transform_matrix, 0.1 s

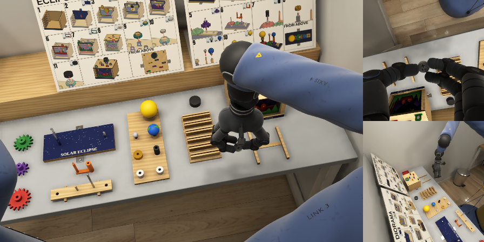R 635 -207 131, 1 1 -100, -32 95 0, 12, tips 0 -20 159, 15 16 160, -15 14 160. Base. Camera 52 -385 1096, 50 30 -81, 44 -90 -6
matrix: -0.949 -0.317 0.009 0.635 -0.317 0.949 0.006 -0.207 -0.010 0.003 -1.000 0.131; gripper: 0.012; thumb: 0.000 -0.020 0.159; index: 0.015 0.016 0.160; middle: -0.015 0.014 0.160
base: 0.000 0.000 0.000

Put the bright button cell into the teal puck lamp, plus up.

matrix: -0.941 -0.333 0.061 0.658 -0.333 0.943 0.008 -0.201 -0.060 -0.013 -0.998 0.172; gripper: 0.000; thumb: 0.000 -0.016 0.156; index: 0.015 0.013 0.158; middle: -0.015 0.010 0.158
